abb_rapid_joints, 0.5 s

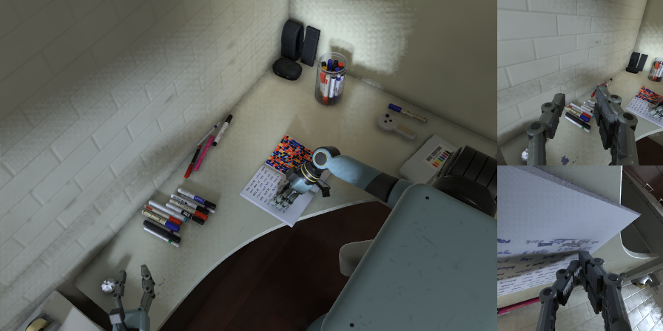R joints 2 19 79 62 -62 -48, 458 -249 23, 39 58 -72, -58 76 30, 0. L joints 3 27 104 93 -45 117, 533 207 314, 68 -73 -11, -73 -68 0, 40. Torso joints 537. Camera 67 295 1314, 36 -40 -85, -81 -59 -6
T_ROB_R: MoveAbsJ [2.1,19.0,78.9,62.1,-62.4,-48.5], vmax, fine, tool0;
T_ROB_R: g_MoveTo 0.0;
T_ROB_L: MoveAbsJ [2.7,26.7,104.2,93.4,-45.3,117.3], vmax, fine, tool0;
T_ROB_L: g_MoveTo 40.3;
Set_torso [537.3];

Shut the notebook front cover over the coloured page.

T_ROB_R: MoveAbsJ [-0.9,19.3,81.8,63.1,-64.7,-51.3], vmax, fine, tool0;
T_ROB_R: g_MoveTo 0.1;
T_ROB_L: MoveAbsJ [2.7,26.7,104.2,93.3,-45.3,117.4], vmax, fine, tool0;
